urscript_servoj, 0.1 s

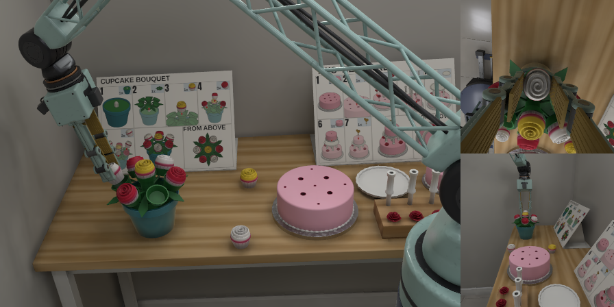R joints 25 50 79 -6 64 -22, 784 -395 197, -23 0 -97, 0 -100 0, 45. Torso joints 228. Base. Camera 404 745 930, 5 -85 -53, -100 -2 -7
servoj([0.4425, 0.8656, 1.3757, -0.1123, 1.1114, -0.3814])
rq_move(191)
set_torso([0.228])
set_base([0.000, 0.000, 0.0000])

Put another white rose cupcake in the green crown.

servoj([0.4454, 0.8666, 1.3896, -0.1117, 1.0950, -0.3834])
set_base([0.000, 0.000, -0.0001])
